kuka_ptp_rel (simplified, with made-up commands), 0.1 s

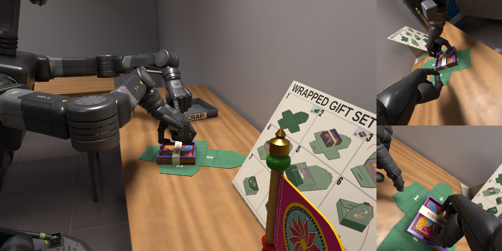R joints 105 51 -89 119 54 -90 88, 542 -217 799, 0 0 -100, 93 -36 0, 21, tips 16 22 106, 17 73 108, 6 44 74, -10 40 66, -21 39 60. L joints 98 19 -76 73 105 -64 -37, 593 -40 819, 1 -9 -100, -8 99 -9, 0, tips 33 -78 95, 29 -110 122, 6 -40 64, -10 -38 58, -22 -37 55. Torso joints 128. Base. Camera 299 -1102 1211, 28 89 -35, 95 -31 -2

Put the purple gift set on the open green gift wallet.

R: PTP_REL {A1 -0.75, A2 -0.02, A3 -0.30, A4 -0.04, A5 -0.84, A6 0.45, A7 0.31}
R: GRIP(22.2)
